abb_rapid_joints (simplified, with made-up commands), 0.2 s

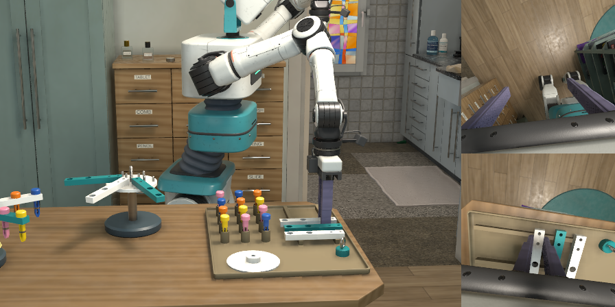R joints 115 2 125 94 63 56 -95, 399 -513 31, 0 0 -100, 27 -96 0, 20. L joints 139 48 -101 117 130 -98 69, 320 190 292, 0 0 -100, 0 -100 0, 128. Torso joints 356. Base. Camera 495 -2139 620, -19 95 -25, 98 20 0
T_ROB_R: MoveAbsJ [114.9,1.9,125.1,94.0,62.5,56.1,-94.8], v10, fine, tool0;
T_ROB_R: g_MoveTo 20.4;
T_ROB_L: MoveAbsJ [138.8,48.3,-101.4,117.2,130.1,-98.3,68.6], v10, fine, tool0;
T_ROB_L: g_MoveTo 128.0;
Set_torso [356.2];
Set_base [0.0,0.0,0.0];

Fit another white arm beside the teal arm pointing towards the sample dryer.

T_ROB_R: MoveAbsJ [116.8,1.0,123.6,94.7,61.1,57.8,-94.4], v100, fine, tool0;
T_ROB_R: g_MoveTo 0.3;
T_ROB_L: MoveAbsJ [138.9,48.3,-101.4,117.3,130.2,-98.3,68.6], v10, fine, tool0;
Set_base [-0.1,0.0,0.0];
